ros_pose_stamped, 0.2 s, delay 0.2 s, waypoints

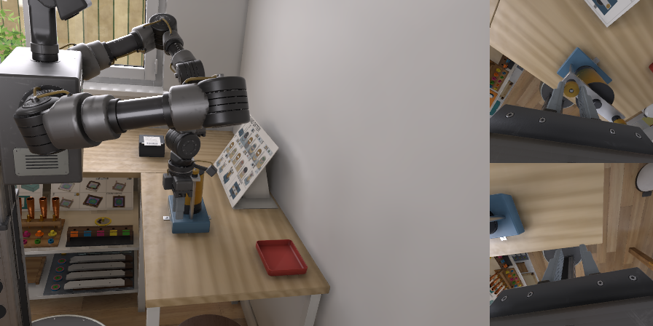R 380 -181 961, 0 0 -100, 1 -100 0, 32. L 484 170 996, 0 0 -100, 38 -92 0, 27. Base. Camera 162 -1164 1556, 35 85 -39, 94 -32 13
right_pose: {position: {x: 0.3795, y: -0.1807, z: 0.9614}, orientation: {x: 1.000, y: 0.004, z: 0.000, w: 0.001}}
right_gripper: {position: 0.0318}
left_pose: {position: {x: 0.4842, y: 0.1704, z: 0.9960}, orientation: {x: -0.981, y: -0.195, z: 0.001, w: 0.000}}
left_gripper: {position: 0.0267}
base: {forward: 0.0000, left: 0.0000, turn_left: 0.000}

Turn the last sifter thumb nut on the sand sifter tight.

right_pose: {position: {x: 0.3799, y: -0.1805, z: 0.9620}, orientation: {x: 1.000, y: 0.004, z: 0.000, w: -0.003}}
left_pose: {position: {x: 0.4849, y: 0.1703, z: 0.9961}, orientation: {x: -0.952, y: 0.305, z: 0.001, w: -0.003}}
left_gripper: {position: 0.0171}
base: {forward: 0.0000, left: 0.0000, turn_left: 0.001}
